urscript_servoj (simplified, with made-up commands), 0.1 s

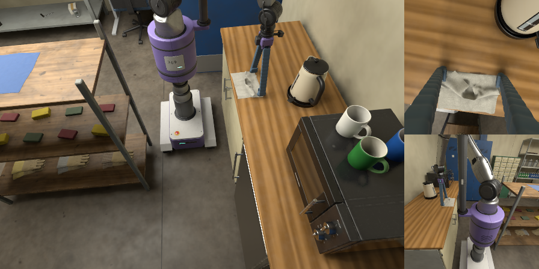R joints -54 36 118 0 26 -37, 382 486 918, 0 0 -100, 100 3 0, 170. Torso joints 241. Camera 1406 129 1933, -56 0 -83, 8 100 -5
servoj([-0.9444, 0.6254, 2.0569, -0.0021, 0.4614, -0.6521])
rq_move(27)
set_torso([0.241])

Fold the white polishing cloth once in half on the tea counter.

servoj([-0.8894, 0.6227, 2.0742, -0.0057, 0.4553, -0.6849])
rq_move(28)
